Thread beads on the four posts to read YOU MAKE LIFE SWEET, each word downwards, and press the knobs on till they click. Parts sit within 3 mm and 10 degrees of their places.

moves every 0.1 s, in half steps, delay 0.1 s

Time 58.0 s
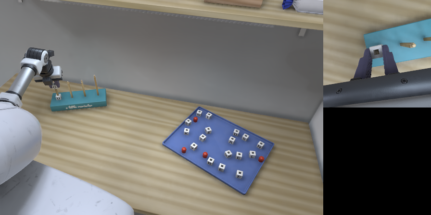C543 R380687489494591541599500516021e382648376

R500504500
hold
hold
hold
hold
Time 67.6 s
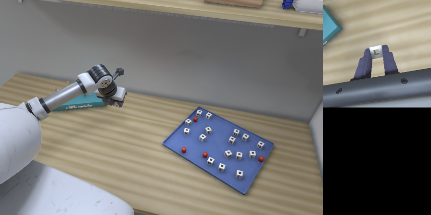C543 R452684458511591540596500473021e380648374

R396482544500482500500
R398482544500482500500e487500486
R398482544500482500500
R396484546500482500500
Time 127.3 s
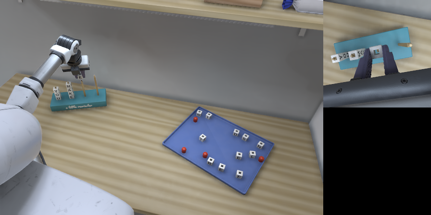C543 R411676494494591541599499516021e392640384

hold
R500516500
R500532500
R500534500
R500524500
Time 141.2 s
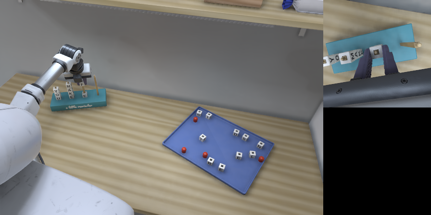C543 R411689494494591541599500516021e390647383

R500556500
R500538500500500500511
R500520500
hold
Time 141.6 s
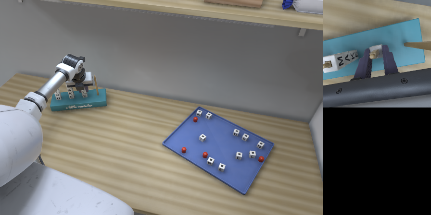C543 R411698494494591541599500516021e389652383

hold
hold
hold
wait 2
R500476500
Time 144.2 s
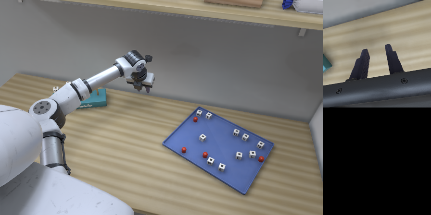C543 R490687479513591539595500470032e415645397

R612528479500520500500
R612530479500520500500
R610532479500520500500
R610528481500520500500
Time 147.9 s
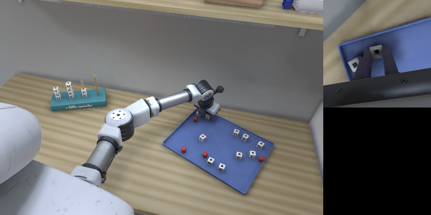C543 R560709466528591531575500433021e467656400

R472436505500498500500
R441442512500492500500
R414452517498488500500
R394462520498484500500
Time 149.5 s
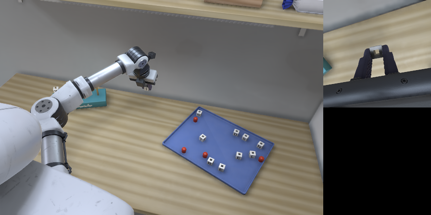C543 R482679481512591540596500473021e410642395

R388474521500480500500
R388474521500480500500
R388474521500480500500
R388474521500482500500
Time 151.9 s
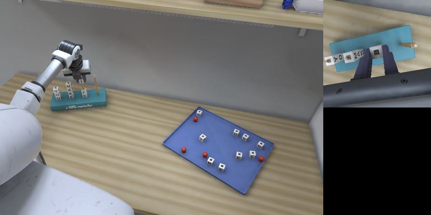C543 R411682494494591541599499515021e391644384

hold
R500512500
R500524500
R500538500
R500540500
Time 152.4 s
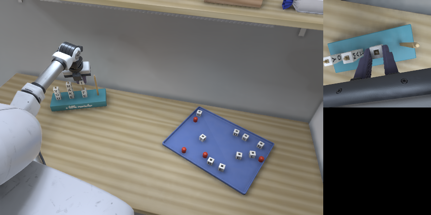C543 R411686494494591541599499515021e391647384

R500536500
R500526500500500500511
R500512500
R500504500
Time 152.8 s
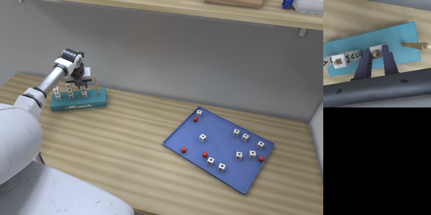C543 R411692494494591541599499515021e390649384

hold
hold
hold
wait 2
R500478500
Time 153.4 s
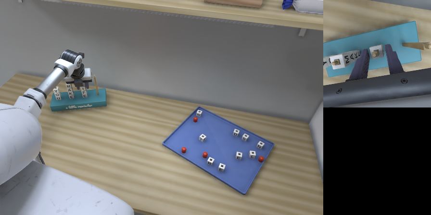C543 R411692494494591541599499515032e390649384

R500452500
R502426500
R508416497500500500494
R525428490
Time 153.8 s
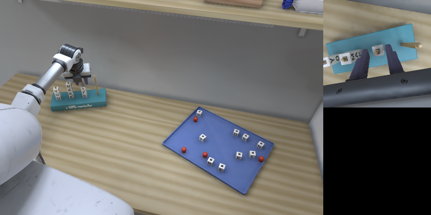C543 R411679494494591541599499515032e392643384

R543450480
R570474470500502500500
R591490462500504500500
R602506456500506500500
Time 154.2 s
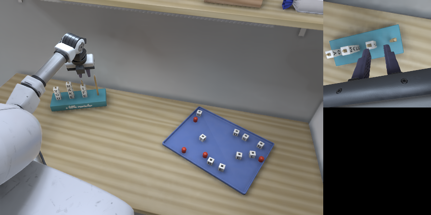C543 R422672489495591541599499514026e391639383

R604514456500506500500
R602518454500506500500
R604520454500506500500e515512514
R604520456498506498500e521508517
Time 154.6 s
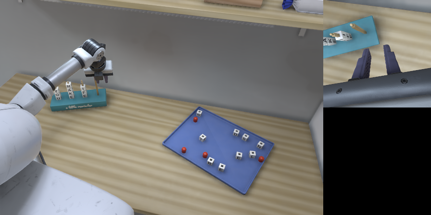C543 R446676478496591542600500510026e393639384

R604522456498506498500e528506522
R602520456
R604520454500504500500
R604520456500506500500
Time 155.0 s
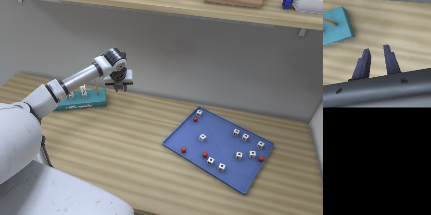C543 R465679470498591541600499507026e399640389

R604520456500506500500
R604520454500506500500
R602520454500506500500
R602520454500506500500
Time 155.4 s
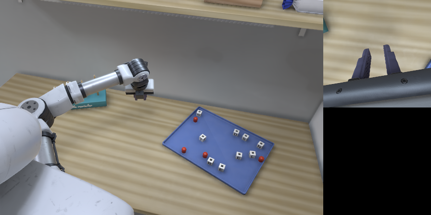C543 R486684460499591541600500503026e409640394

R604520456500506498500
R604520456500506498500
R604522454500506500500
R604522454500506500500
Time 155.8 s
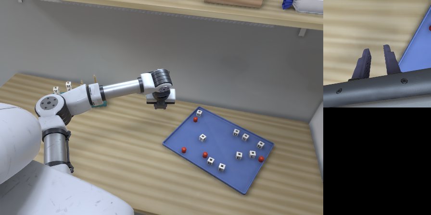C543 R508688451501591541600499499026e423641399

R604520454500506500500
R602520456
R602520456500504500500
R604520454500506500500
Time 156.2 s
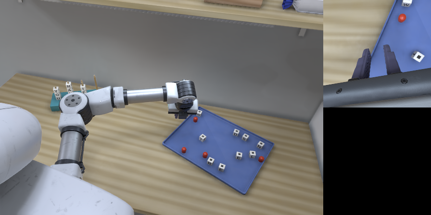C543 R529692441502591541600499495026e441642402

R604520454500506500500
R604520454500506498500
R604518456500506498500
R602518456500506500500
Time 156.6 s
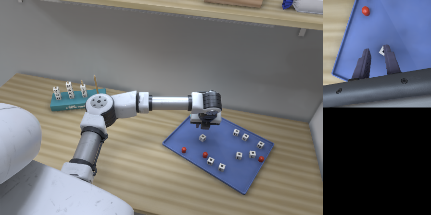C543 R551697432504591540600499491026e461644401

R602520454500506500500
R602522454500506500500
R604520454500506498500
R602518456502506498500
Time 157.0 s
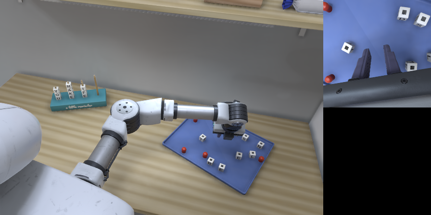C543 R572701422506592540599500487026e481647395

R594518459502506500500
R581516464
R568514470500502500500
R549508479500502498500
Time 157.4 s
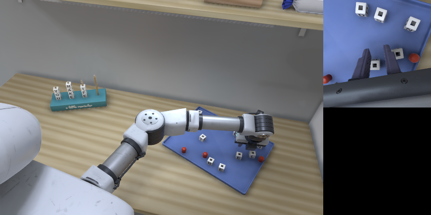C543 R591704414507591540599500484026e498649385

R532506486
R515502493
hold
hold
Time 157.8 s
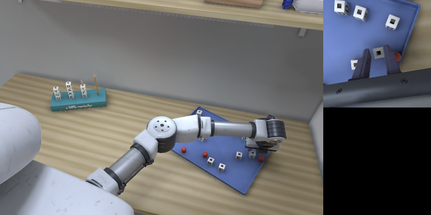C543 R597706411508591540599499483026e502650383

R500508502
R500518502
R500528502
R500528500
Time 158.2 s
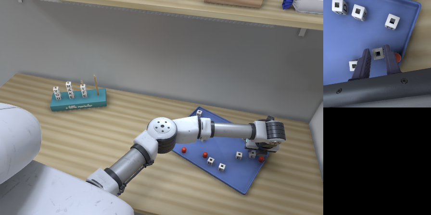C543 R597709412508591540599499483026e502652383

R500524500
R500516500
hold
hold
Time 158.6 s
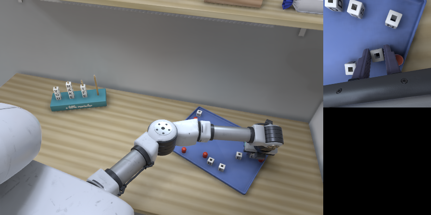C543 R597712412508591540599499483026e502653382

R500500500500500500474
hold
hold
hold
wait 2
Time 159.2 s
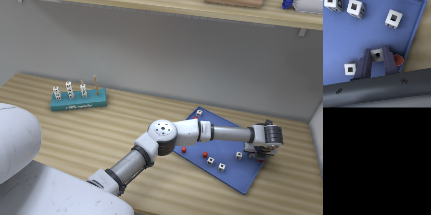C543 R597712412508591540599499483021e502653382

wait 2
R500476500
R498452500
R485438507
R466442514
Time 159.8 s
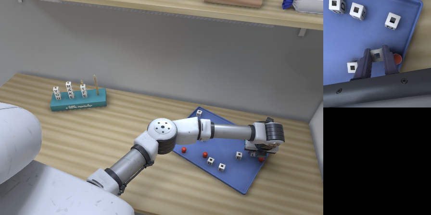C543 R596706412508591540599499483021e501649383

R436452529500498500500e436478542
R411462540500496500500e414482552
R397472548500494502500e403486551
R393476549498494502500e400486546
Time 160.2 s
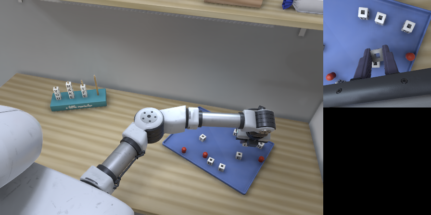C543 R582697418508591541599498485021e485645393

R392484547498494500500
R392484547498494500500
R393482549500494502500
R393480549500494502500
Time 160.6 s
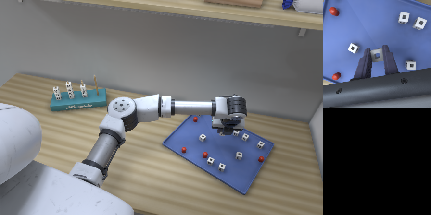C543 R560693428506591540599499489021e464643400

R392482547500494500500
R392482547500494500500
R395482549500494500500
R395482549498494500500
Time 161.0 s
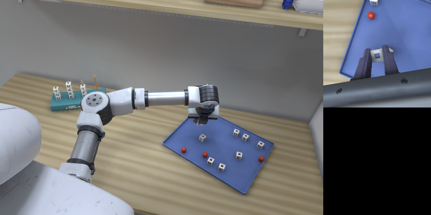C543 R537689438504591541600499493021e443641402

R395482549498494500500
R392480547500494502500
R392480547500494502500e420500485
R394482547
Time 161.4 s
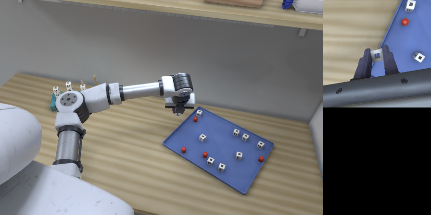C543 R515685448502591541600499497021e425639399

R395484549500496500500
R393482549500494500500
R393480549500494500500
R394480547500494500500
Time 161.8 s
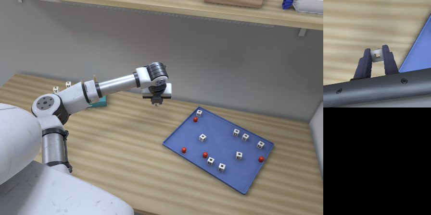C543 R493681458500591541600499501021e411639394

R394482547500494500500
R392482547500494500500
R393482549500494502500
R393482549500494502500
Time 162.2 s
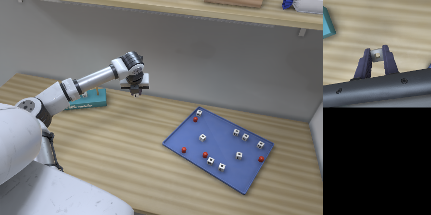C543 R471677468499591541600499505021e400639389

R394482547500494500500
R394482547502494500500
R392482547502494500500
R392482547500494500500
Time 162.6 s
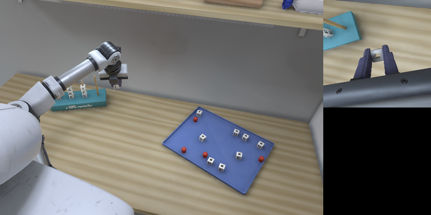C543 R449673478497591541600499509021e394638385

R394482547500494500500
R398484546
R406492543500496502500
R417502537500494502500
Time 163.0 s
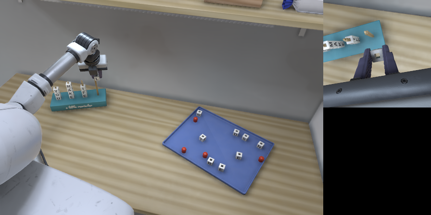C543 R427670488496591541599499512021e393637384

R430520530
R442532526
R457530520502498500500
R472520513
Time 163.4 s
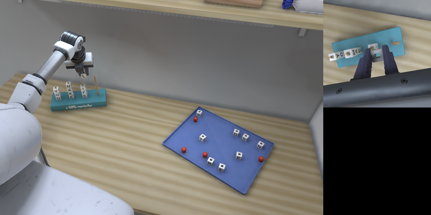C543 R413674495494591541599500515021e394640385

R487510506
hold
hold
hold
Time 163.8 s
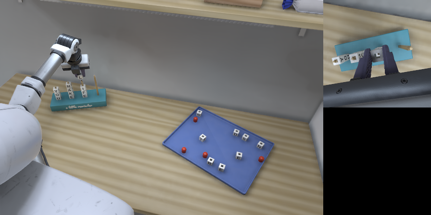C543 R411676496494591541599499516021e394641385

R500518498
R500534498
R500536500
R500522500
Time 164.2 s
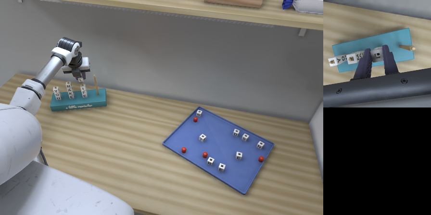C543 R410681496494591541599499516021e393643385

R500510500
R500504500
hold
hold
R500510500
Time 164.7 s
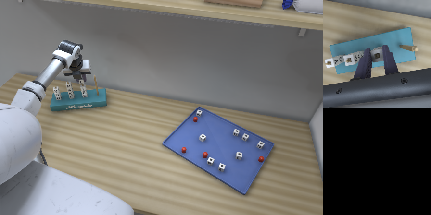C543 R411682496494591541599499516021e392644385

R500520500
R500524500
R500518500498500500511
R500510500
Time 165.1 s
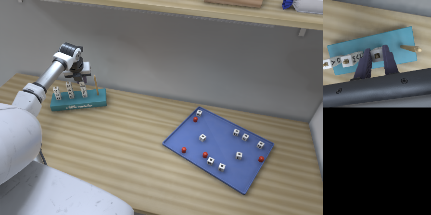C543 R410686496494591541599499516021e392646385

R502504500500500500500
hold
hold
hold
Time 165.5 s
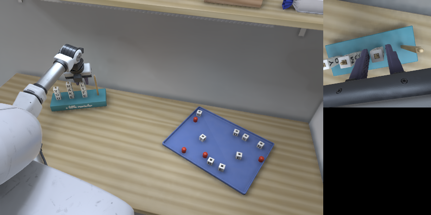C543 R411687496494591541599499516032e392646385

R500478500
R500454500
R510434496
R521434490500502500500e506474499
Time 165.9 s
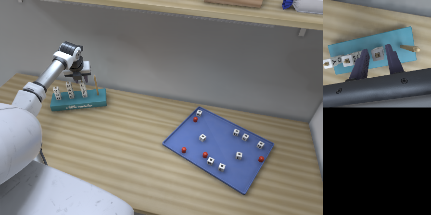C543 R411681496494591541599499516032e393642385

R545450478500506500500
R570472468500510500500
R591494460500516500500
R602508454500520500500
